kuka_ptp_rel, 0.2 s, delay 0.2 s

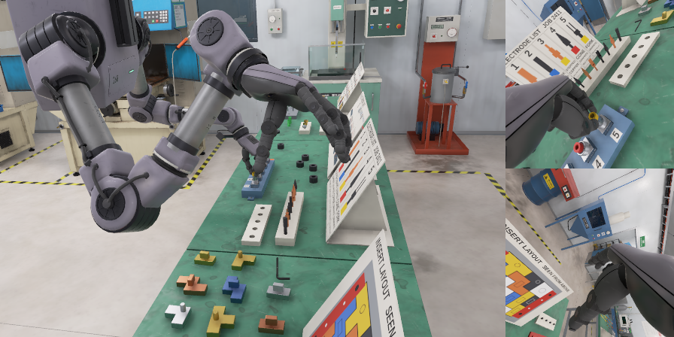R joints 25 32 122 -7 -104 -2, 483 -506 468, 2 -58 -82, 96 -23 19, 96, tips 15 -12 123, 26 105 124, 5 106 125, -16 106 122, -40 102 103. L joints -18 37 109 53 -53 -30, 379 365 88, 2 -3 -100, -82 57 -3, 7, tips 15 -34 124, 21 -58 126, 5 -54 124, -12 -43 56, -28 -40 50. Torso joints 638. Base. Camera 444 -1020 666, -5 93 -38, 100 3 -6

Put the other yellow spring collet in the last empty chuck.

L: PTP_REL {A1 0.49, A2 -1.11, A3 -1.44, A4 -0.04, A5 0.12, A6 -1.52}
L: GRIP(0.0)
